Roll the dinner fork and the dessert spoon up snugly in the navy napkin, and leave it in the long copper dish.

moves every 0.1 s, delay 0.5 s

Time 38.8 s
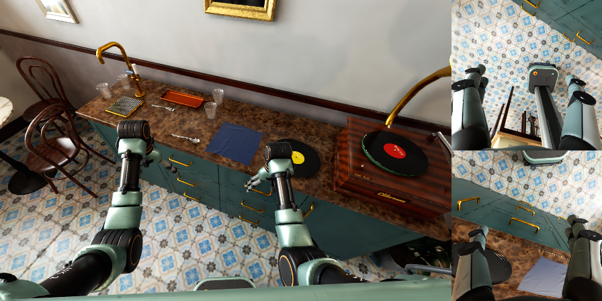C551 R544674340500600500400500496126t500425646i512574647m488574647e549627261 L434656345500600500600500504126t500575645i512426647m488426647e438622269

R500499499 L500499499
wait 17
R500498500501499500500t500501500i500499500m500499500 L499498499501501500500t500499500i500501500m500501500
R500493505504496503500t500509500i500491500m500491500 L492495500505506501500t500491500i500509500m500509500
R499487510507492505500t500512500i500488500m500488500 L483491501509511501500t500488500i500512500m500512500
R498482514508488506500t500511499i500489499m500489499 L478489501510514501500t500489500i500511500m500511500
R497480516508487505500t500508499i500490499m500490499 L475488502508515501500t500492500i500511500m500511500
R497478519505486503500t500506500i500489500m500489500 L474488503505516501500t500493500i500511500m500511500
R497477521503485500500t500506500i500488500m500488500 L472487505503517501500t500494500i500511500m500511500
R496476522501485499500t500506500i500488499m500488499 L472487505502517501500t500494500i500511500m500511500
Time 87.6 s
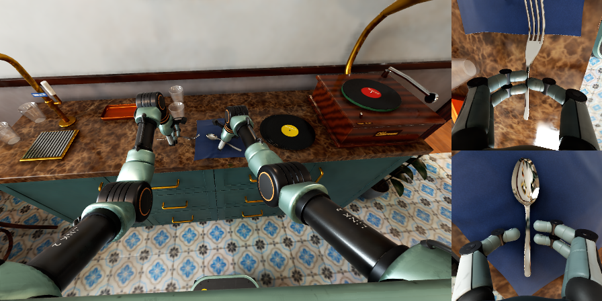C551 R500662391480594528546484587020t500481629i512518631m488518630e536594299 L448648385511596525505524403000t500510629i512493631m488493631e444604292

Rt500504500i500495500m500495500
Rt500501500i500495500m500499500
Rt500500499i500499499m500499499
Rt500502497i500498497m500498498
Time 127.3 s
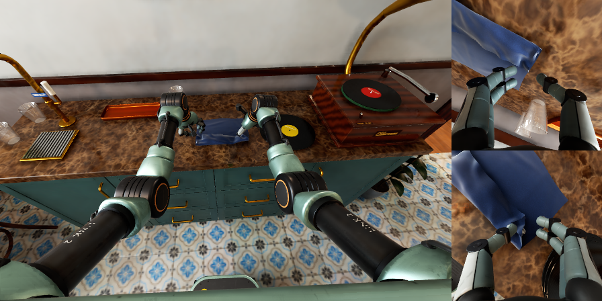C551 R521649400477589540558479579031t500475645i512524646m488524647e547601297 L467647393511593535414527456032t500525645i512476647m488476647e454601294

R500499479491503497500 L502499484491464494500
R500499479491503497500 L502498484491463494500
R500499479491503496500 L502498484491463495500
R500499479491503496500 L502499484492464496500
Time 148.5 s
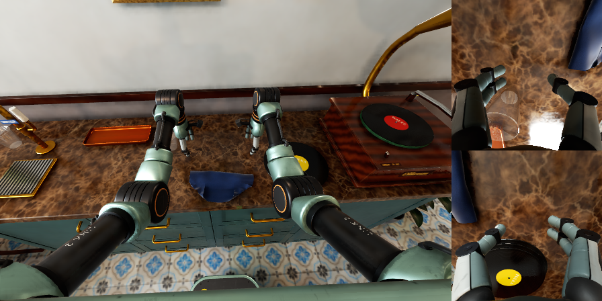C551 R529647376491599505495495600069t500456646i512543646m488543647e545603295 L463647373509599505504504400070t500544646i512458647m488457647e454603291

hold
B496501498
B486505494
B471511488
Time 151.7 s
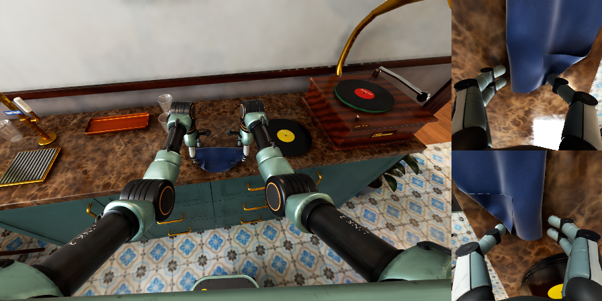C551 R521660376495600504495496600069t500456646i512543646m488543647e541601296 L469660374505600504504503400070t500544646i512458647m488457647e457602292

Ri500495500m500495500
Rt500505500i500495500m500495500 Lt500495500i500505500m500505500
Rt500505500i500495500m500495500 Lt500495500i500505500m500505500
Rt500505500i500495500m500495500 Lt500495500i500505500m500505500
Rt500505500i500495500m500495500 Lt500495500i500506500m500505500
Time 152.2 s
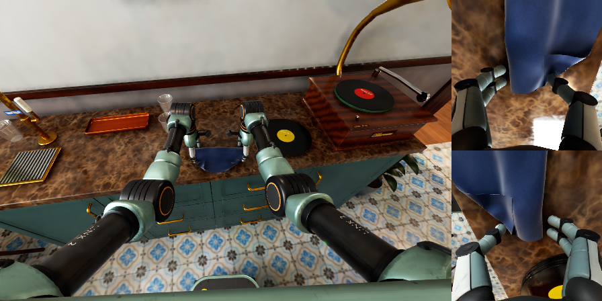C551 R521660377495600504495496600066t500457646i512541646m488541647e541601296 L469660374505600504504503400067t500542646i512459647m488459647e457602292

Rt500505500i500495500m500495500 Lt500495500i500506500m500505500
Rt500505500i500495500m500495500 Lt500495500i500506500m500506500
Rt500506500i500495500m500495500 Lt500494500i500506500m500506500
Rt500506500i500495500m500495500 Lt500494500i500506500m500506500
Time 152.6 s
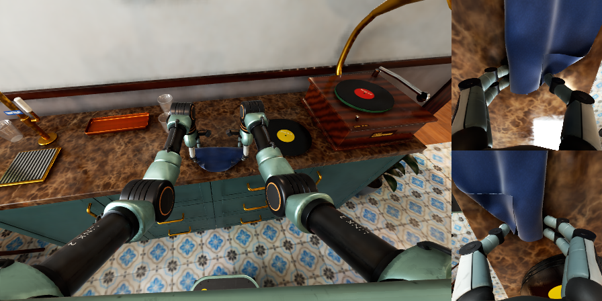C551 R521660377495600504495496600053t500464646i512534647m488534647e541601296 L469660374505600504504503400054t500536646i512466647m488465647e457602292

Rt500506500i500495500m500495500 Lt500494500i500506500m500506500
Rt500506500i500495500m500495500 Lt500494500i500506500m500506500
Rt500506500i500495500m500495500 Lt500494500i500506500m500506500
Rt500506500i500495500m500495500 Lt500494500i500506500m500506500
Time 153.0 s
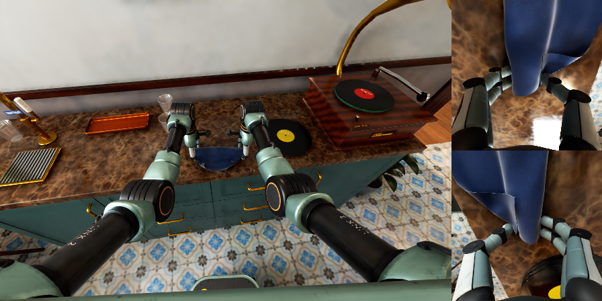C551 R521660377495600504495496600043t500469646i512530647m488530647e541601296 L469660374505600504504504400043t500531646i512471647m488470647e457602292

Rt500506500i500495500m500495500 Lt500494500i500506500m500506500
Rt500506500i500495500m500495500 Lt500494500i500507500m500506500
Rt500506500i500495500m500495500 Lt500494499i500507499m500506499
Rt500506500i500495500m500495500 Lt500494499i500507499m500506499
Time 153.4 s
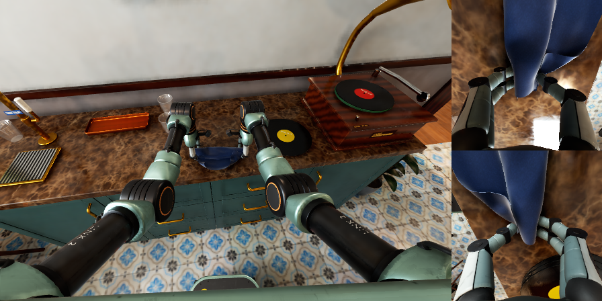C551 R521660377495600504495496600030t500476646i512524647m488524647e541601296 L469660374505600504504504400029t500524646i512478647m488477647e457602292

Rt500506500i500495500m500495500 Lt500494500i500507500m500506500
Rt500506500i500495500m500495500 Li500506500
Rt500506500i500494500m500495500 Lt500495500i500506499m500505500
Rt500506500i500494500m500495500 Lt500494500i500508499m500506500
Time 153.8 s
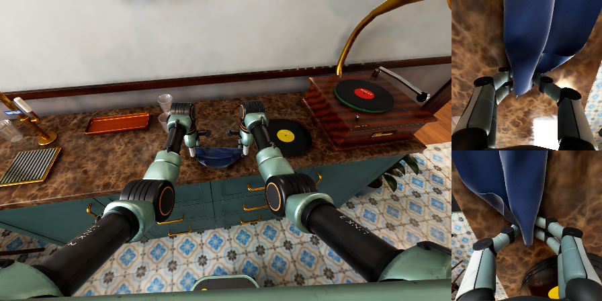C551 R521660377495600504495496600017t500483646i512518647m488518647e541601296 L469660374505600504504504400016t500517646i512485647m488484647e457602292

Rt500506500i500494500m500495500 Lt500498499m500507499
Rt500507499i500499499m500494500 Li500501499m500507499
Ri500500499m500494500 Lm500508499
Rt500503498m500493499 Lt500497499i500502499m500502499
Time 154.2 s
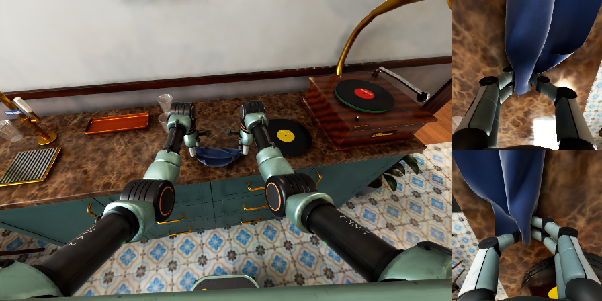C551 R521660377495600504495496600005t500490646i512513647m488512647e541601296 L469660374505600504504504400006t500513646i512491648m488489647e457602292

Rm500492499 Lt500493497i500506498m500504497
Rt500508497i500494498m500494497 Lt500489496i500509497m500507496
Rt500510496i500493498m500494497 Lt500487495i500510496m500509496
Rt500511495m500494496 Lt500488495m500509496
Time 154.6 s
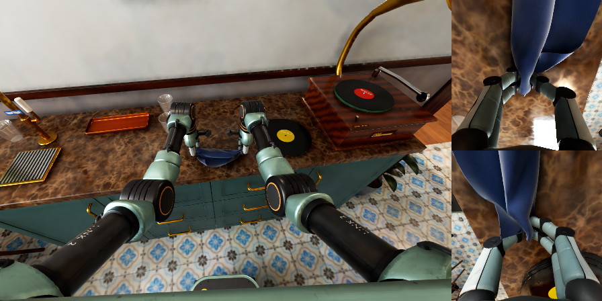C551 R521660377495600504495496600000t500494647i512512648m488508648e541601296 L469660375505600504504504400001t500512646i512495647m488494647e457602293

Rt500511495i500493497m500492496
Rt500511495
Rt500512495i500492497m500490496
Rt500513494i500491497
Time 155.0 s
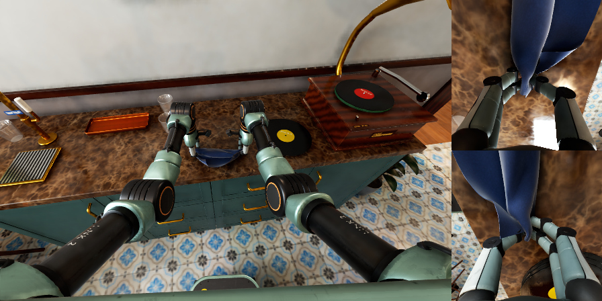C551 R521660377495600504495496600000t500494647i512511647m488507648e541601296 L469660374505600504504504400000t500510646i512496646m488494647e457602292

Rm500489495
Rt500514493i500490496
R501499499 L500500499
R501498499 L500499499
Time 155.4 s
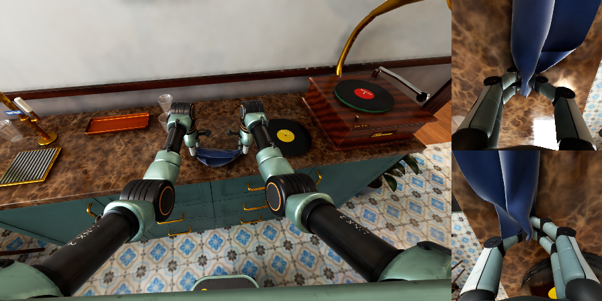C551 R521660377495600504495496600000t500495646i512511647m488507648e541601296 L469660374505600504504504400000t500510646i512497646m488495646e457602293

R500497499 L500498499
R500496499 L500497499
R500495499 L500496498
R500495498 L500496498
R500496498 L500496498
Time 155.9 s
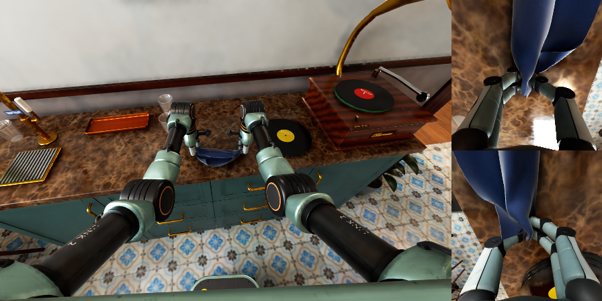C551 R521660377495600504495496600000t500496646i512510647m488508648e541601296 L469660374505600504504504400000t500510646i512497646m488495646e457602293

R500496498 L500496499
R500496499 L500496499
R500496499 L500496499
R500496499 L500496498
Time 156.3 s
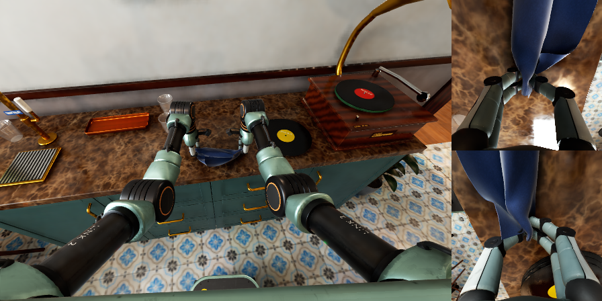C551 R521659377495600504495496600000t500496646i512510647m488508648e541601296 L469659374505600504504504400000t500510645i512497646m488496646e458602292

R500496498 L500496498
L500497498
hold
hold
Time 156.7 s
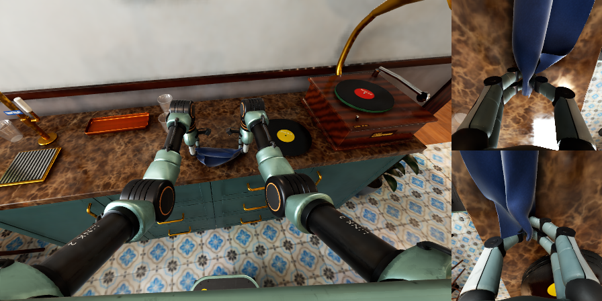C551 R521658377495600504495496600000t500496646i512510647m488508648e541601296 L469658374505600504504504400000t500510645i512497646m488496646e458602292

hold
hold
hold
hold
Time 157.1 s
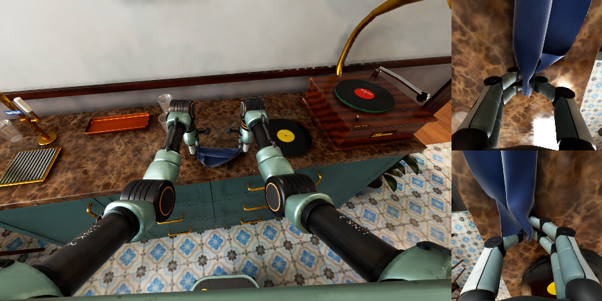C551 R521657376495600504495496600000t500496646i512510647m488508648e541601296 L469657374505600504504504400000t500510645i512497646m488496646e458602292

R501498498 L500498498
hold
hold
hold
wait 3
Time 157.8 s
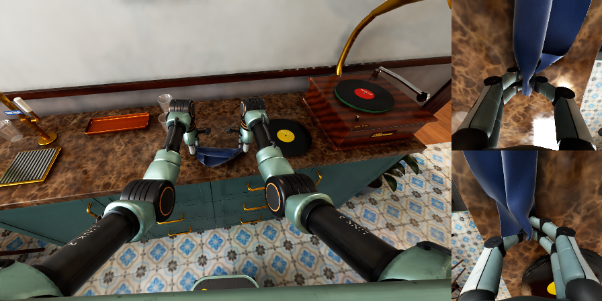C551 R521657376495600504495496600000t500496646i512510647m488508648e541601296 L469657374505600504504504400000t500510645i512497646m488496646e458602292

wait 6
R500494498 L500493498
R500488498 L500488498
R500481499 L500482499
R501476500 L500476500
R501469502502500502500 L501469502502500498500
R502464505503500504500 L502463505504501497500
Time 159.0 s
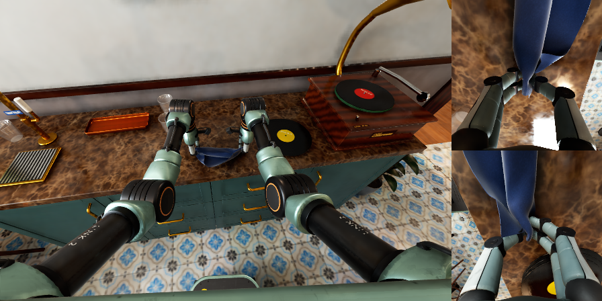C551 R522657376495600504495496600000t500496646i512510647m488508648e541601296 L469657374505600504504504400000t500510645i512497646m488496646e458602292

R504460507504500505500 L502460507505501496500
R504460508505500505500 L503461508505500495500
R503464507505500505500 L502464508504500495500
R502469506504500504500 L502469506504501496500
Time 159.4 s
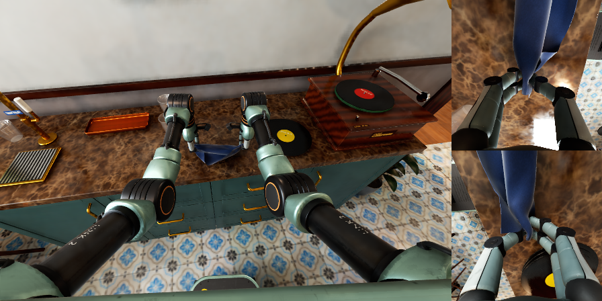C551 R522650377495600504495496600000t500496646i512510647m488508648e540601296 L469650374505600504504504400000t500510645i512497646m488496646e458601293

R501482503502499503500 L501482503
L500493500501500499500
R501499498500500500500
hold
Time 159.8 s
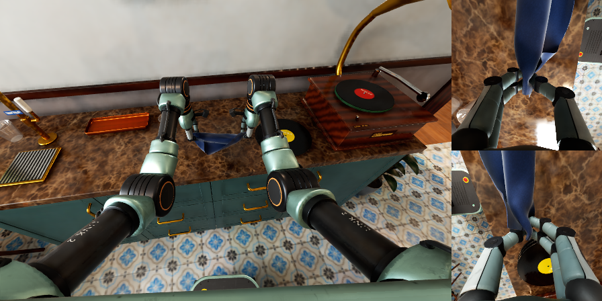C551 R523635380488599510496490599000t500496646i512510647m488508648e542599298 L470635378511599511504510401000t500510645i512497646m488496646e458599295

hold
R499499499
hold
hold
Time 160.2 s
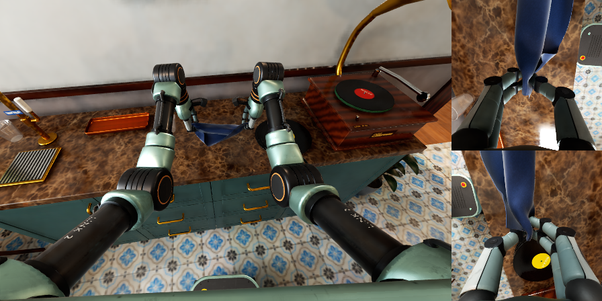C551 R523626382484598513496486599000t500496646i512510647m488508648e543597300 L470626380515598514504514401000t500510645i512497646m488496646e457596296

hold
hold
hold
hold
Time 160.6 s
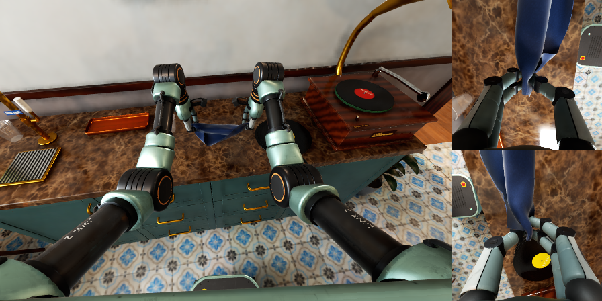C551 R523627382484598513496486599000t500496646i512510647m488508648e543597300 L470627380515598514504514401000t500510645i512497646m488496646e457596296

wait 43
B500501500
B501503500
B502505501
B502506501
R499499499 B502506501
B503507501
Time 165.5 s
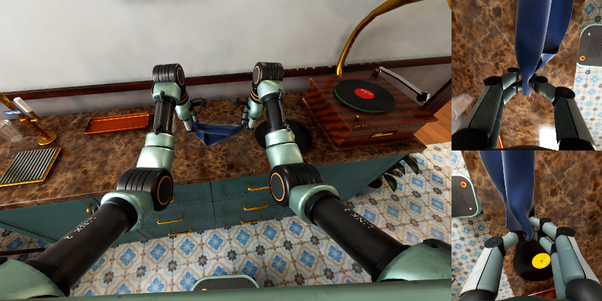C551 R523627382484598513496486599000t500496646i512510647m488508648e543597300 L470627380515598514504514401000t500510645i512497646m488496646e457596296

B503508501
B503508501
B503509502
B504510502
